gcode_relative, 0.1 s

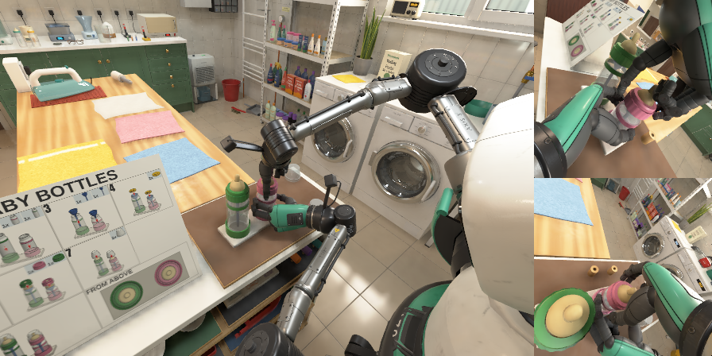R 503 -193 991, 0 1 -100, 59 -81 -1, 67, tips 15 5 124, 23 87 125, 6 88 125, -10 40 66, -22 39 59. L 496 -194 940, 85 -39 -34, -42 -91 1, 52, tips 15 -16 124, 24 -82 125, 7 -82 125, -10 -42 56, -22 -42 51. Base. Camera 198 234 1420, 46 -64 -61, -78 -62 6

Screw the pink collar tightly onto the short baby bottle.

T1 G91 G1 X0.1 Y0.3 Z0.2 A-0.1 B-0.2 C11.2 S67.2
T2 G91 G1 X0.0 Y0.0 Z0.0 A0.0 B0.0 C0.0 S37.1
